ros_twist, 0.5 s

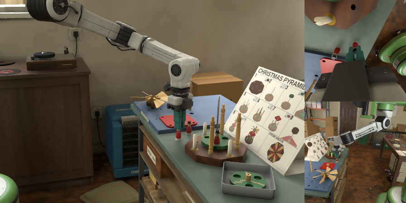R 783 79 64, 0 0 -100, -69 -72 0, 10. Base. Camera 752 -1243 571, -5 95 -30, 100 6 1

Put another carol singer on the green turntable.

twist: {linear: {x: 0.062, y: -0.005, z: 0.159}, angular: {x: 0.01, y: 0.00, z: 0.32}}
gripper: {position: 0.000}
cmd_vel: {linear: {x: 0.000, y: 0.000}, angular: {z: 0.000}}
